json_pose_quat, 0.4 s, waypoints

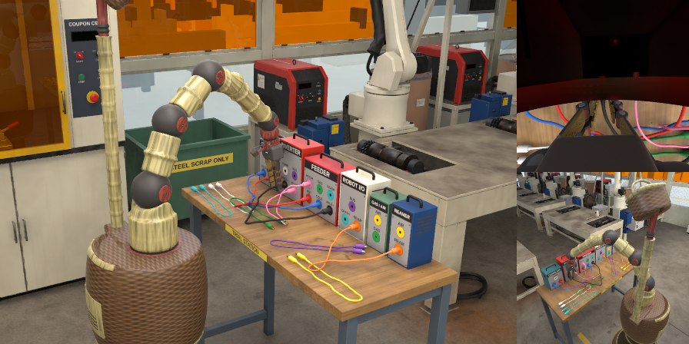R 669 249 65, 17 0 -98, 0 -100 0, 20. Base. Camera -619 -1742 958, 49 81 -34, 86 -51 1
{"arm": {"position": [0.669, 0.249, 0.065], "rotation": [0.001, -0.996, -0.001, -0.088], "gripper": 0.020}, "base": [0.000, 0.000, 0.000]}

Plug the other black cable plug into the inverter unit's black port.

{"arm": {"position": [0.686, 0.251, 0.068], "rotation": [0.002, -0.995, -0.001, -0.104], "gripper": 0.000}}
